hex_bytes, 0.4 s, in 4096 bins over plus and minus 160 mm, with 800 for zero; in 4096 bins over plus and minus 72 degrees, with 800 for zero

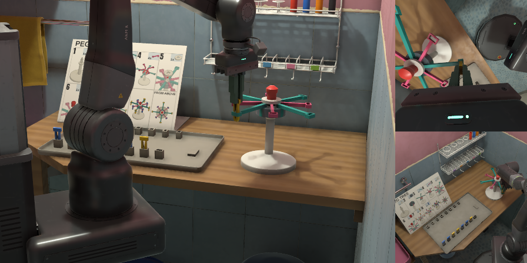R 104 391 1473, 3 100 4, -75 4 -66, 7. Base. Camera 609, 0 31 95, 100 -1 0

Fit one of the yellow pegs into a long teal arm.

80C7F7877800800800FED800800800
